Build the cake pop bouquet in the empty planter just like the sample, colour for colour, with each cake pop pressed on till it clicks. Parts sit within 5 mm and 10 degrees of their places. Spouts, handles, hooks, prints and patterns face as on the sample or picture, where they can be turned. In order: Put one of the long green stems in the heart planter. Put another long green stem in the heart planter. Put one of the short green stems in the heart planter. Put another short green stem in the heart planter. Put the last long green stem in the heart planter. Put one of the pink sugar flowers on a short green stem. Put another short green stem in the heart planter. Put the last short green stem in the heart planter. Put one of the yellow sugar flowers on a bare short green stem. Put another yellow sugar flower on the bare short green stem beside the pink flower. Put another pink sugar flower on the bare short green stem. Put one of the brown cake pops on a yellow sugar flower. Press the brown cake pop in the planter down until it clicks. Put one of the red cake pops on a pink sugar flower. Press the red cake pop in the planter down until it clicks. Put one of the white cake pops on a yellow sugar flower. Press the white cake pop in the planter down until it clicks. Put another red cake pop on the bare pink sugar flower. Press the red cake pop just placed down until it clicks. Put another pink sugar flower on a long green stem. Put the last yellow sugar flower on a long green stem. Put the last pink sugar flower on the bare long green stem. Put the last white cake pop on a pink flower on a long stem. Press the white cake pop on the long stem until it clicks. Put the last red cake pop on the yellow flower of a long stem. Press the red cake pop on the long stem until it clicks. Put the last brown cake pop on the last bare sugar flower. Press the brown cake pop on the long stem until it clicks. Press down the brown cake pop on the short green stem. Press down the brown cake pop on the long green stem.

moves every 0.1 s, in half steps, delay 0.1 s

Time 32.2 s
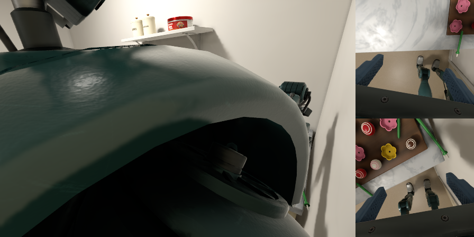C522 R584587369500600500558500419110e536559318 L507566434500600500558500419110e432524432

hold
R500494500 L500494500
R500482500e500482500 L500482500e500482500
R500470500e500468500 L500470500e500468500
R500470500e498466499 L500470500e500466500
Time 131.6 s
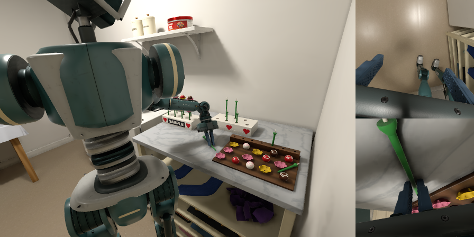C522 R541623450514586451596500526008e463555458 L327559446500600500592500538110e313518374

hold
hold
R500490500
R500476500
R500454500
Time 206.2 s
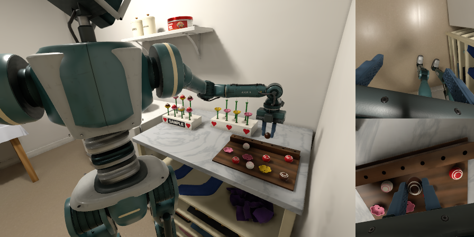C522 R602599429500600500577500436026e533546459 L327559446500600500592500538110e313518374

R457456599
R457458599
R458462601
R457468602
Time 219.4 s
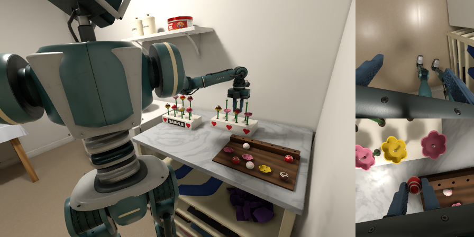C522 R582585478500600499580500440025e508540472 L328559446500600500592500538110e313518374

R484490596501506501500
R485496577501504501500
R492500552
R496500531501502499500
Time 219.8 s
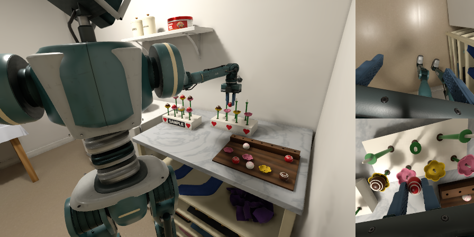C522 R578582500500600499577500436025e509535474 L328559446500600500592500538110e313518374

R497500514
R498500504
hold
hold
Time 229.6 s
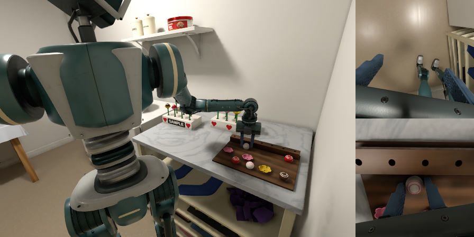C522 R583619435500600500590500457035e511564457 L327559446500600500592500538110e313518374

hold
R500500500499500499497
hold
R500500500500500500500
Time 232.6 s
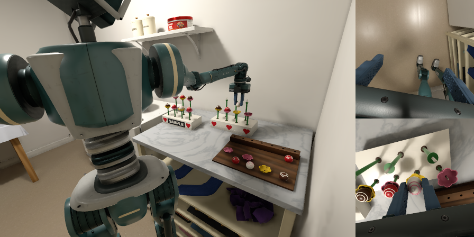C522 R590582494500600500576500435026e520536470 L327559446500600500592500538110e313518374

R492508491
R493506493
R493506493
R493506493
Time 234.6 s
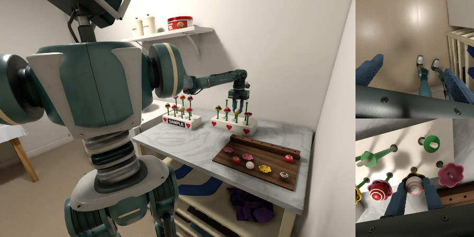C522 R588591489500600500576500435031e515541470 L327559446500600500592500538110e313518374

hold
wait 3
R500500500500500500510
R500500500500500500508
hold
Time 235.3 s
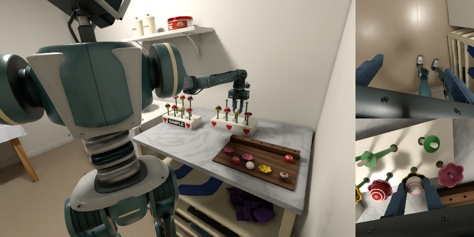C522 R588591489500600500576500435032e515541470 L327559446500600500592500538110e313518374

hold
hold
R500490500
R500480500
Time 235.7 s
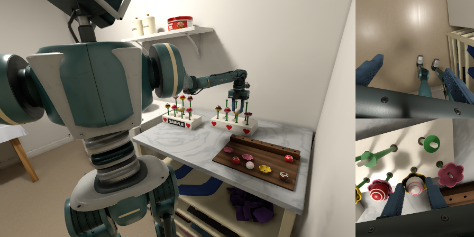C522 R588591489500600500576500435039e515541470 L327559446500600500592500538110e313518374

R501476501
R501478501
R500486500
hold
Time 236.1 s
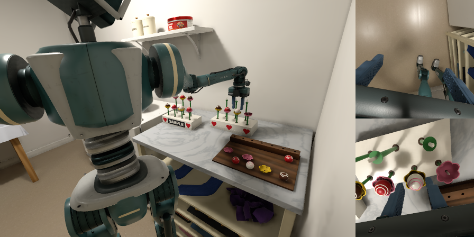C522 R588586490500600500576500435039e516539471 L327559446500600500592500538110e313518374

hold
R500500500500500500474
hold
hold
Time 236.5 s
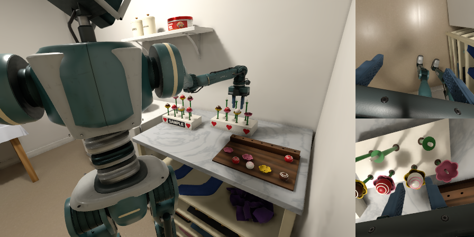C522 R588585489500600500576500435033e515539471 L328559446500600500592500538110e313518374

hold
hold
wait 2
R500506500
R500514500
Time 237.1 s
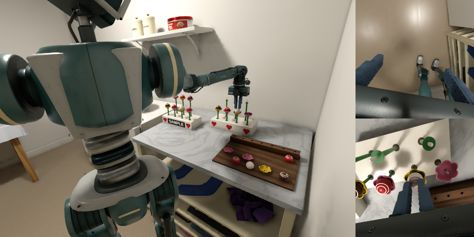C522 R588585489500600500576500435013e515539471 L327559446500600500592500538110e313518374

R500518500
R499520501
R500522503500500500500
hold
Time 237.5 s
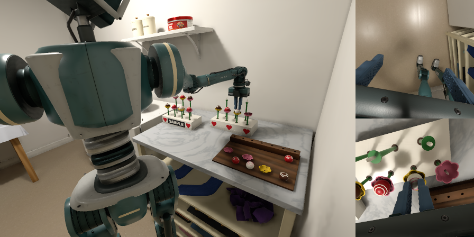C522 R588587489501600500576500435013e516540470 L327559446500600501592500538110e313518374

hold
R499514501
R499508501
R499506501
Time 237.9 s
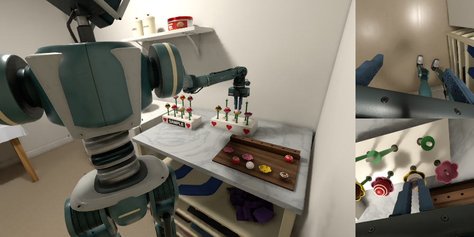C522 R588587489501600500576499435013e515540470 L327559446500600501592500538110e313518374

hold
R498506507
R498506510
R498506510
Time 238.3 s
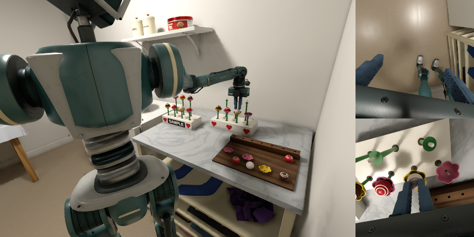C522 R588587490501600500576499435013e515540470 L327559446500600501592500538110e313518374

R497506508
hold
R500506503
R500502503
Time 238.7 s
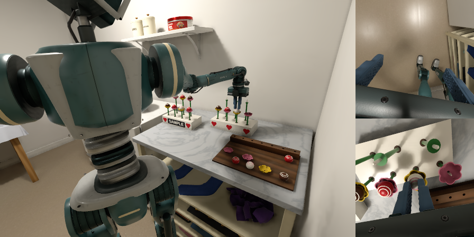C522 R587587491501600500576499435013e515539470 L327559446500600501592500538110e313518374

R500500503
R499494501
R500486500
R500480500
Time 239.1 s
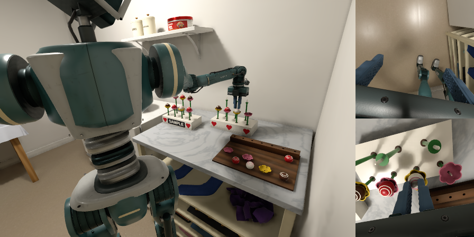C522 R587586491500600500576500435013e515539471 L328559446500600500592500538110e313518374

R499478496500500500528
R492484474500498500500
R483494450500496500500
R475512424500494500500e465524501
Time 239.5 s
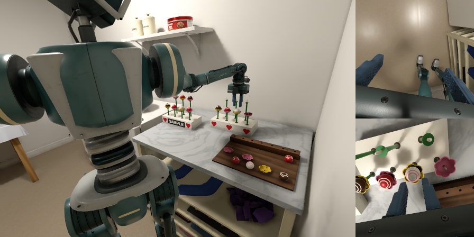C522 R586582487501600500577500436031e514538471 L328559446500600500592500538110e313518374

R471528409500492500500e459516503
R467536399499490501500e462518501
R467538396499490501500
R467538396497490500500
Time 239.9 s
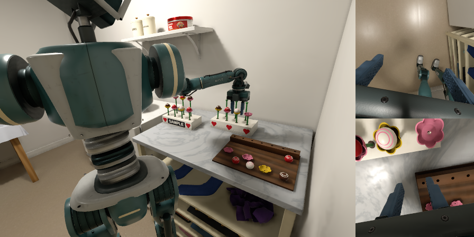C522 R579588467500600500581500441041e506543471 L327559446500600500592500538110e313518374

R467536396499490499500
R466536395500490500500e487516493
R467536396499492501500e497504497
R466536397499492501500
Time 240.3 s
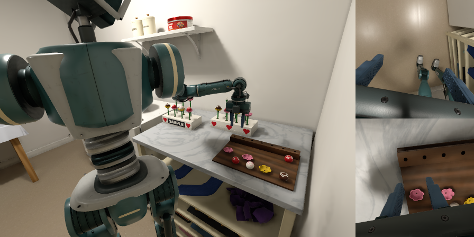C522 R572596444501600501585500447041e501550469 L327559446500600500592500538110e313518374

R466536397499490501500
R467536399499490501500
R470534402500492500500
R474530415500492500500
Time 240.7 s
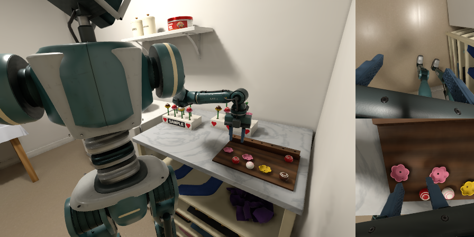C522 R565604422500600500588500453041e503555465 L327559446500600500592500538110e313518374

R478524433499494499500
R484516454499496499500
R491508473499498501500
R496504487
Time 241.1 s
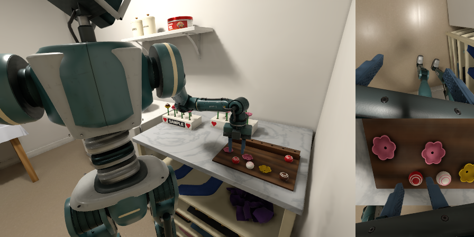C522 R560609408501600500590499457041e506562460 L327559446500600500592500538110e313518374

hold
hold
hold
R500510500
R500524500
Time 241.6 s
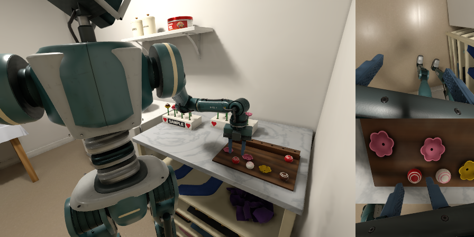C522 R560609407500600500590500457041e506562460 L327559446500600500592500538110e313518374

R500536500
R501542501500500500497
R500536500
R500526500500500500497
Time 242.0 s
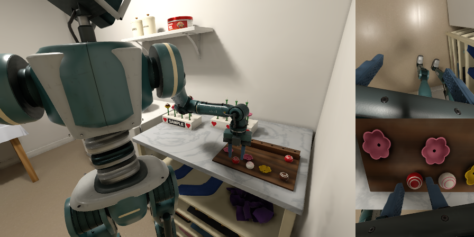C522 R560616408500600500590500457038e505564459 L327559446500600500592500538110e313518374

R500512500
R500504500500500500497
hold
R500500500500500500497
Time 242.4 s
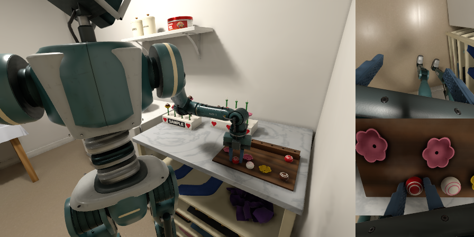C522 R560619408500600500590500457032e504565458 L327559446500600500592500538110e313518374

hold
R500500500500500500497
R500498500
R500488500500500500497
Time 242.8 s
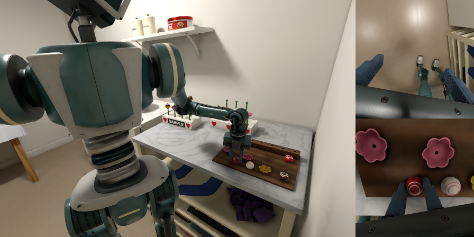C522 R560620408500600500590500457029e504565458 L327559446500600500592500538110e313518374

R500474500
R501452504
R508434514500500500497
R526434542500504500500
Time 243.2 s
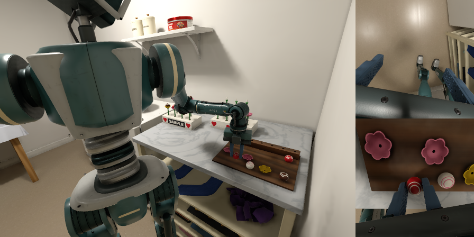C522 R561611408500600500590500457027e505563459 L328559446500600500592500538110e313518374

R544444572500508500500
R556456590500508500500
R559464596500508500497
R560466598500510500500
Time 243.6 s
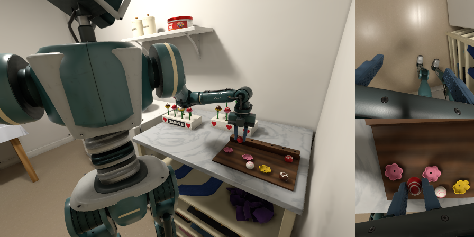C522 R570600424500600499588500452026e507557464 L327559446500600500592500538110e313518374

R559466599501510499500
R559468599501510499500
R560468598501508501500
R560468598501508501500
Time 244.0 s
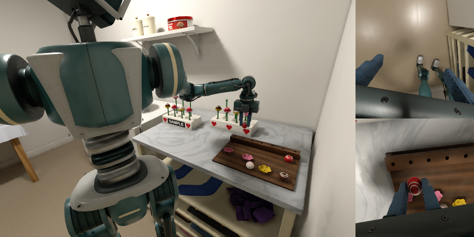C522 R583592446500600499584500446025e511549467 L327559446500600500592500538110e313518374

R560468598501510499500
R559466599501510499500
R556468596501510499500
R546476586501508499500
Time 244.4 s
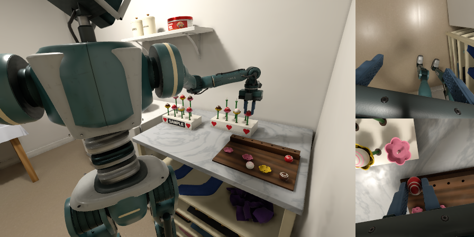C522 R596585468499600499580500440025e521540468 L327559446500600500592500538110e313518374

R534486573501508499500
R520494553503506500500
R509498533503504500500
R504500516
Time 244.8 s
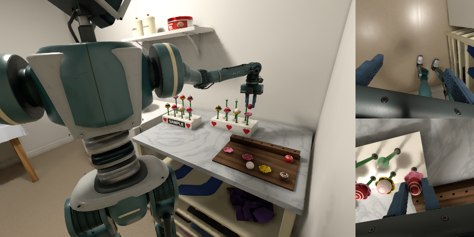C522 R603582481500600499577500436025e529534467 L328559446500600500592500538110e313518374

hold
hold
R499502501501500499500
hold
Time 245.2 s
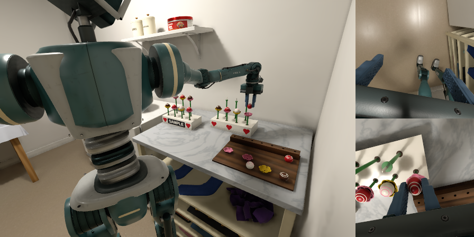C522 R603582483500600500576500435025e530533466 L327559446500600500592500538110e313518374

R500500500
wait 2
R501500499
R501498499
hold
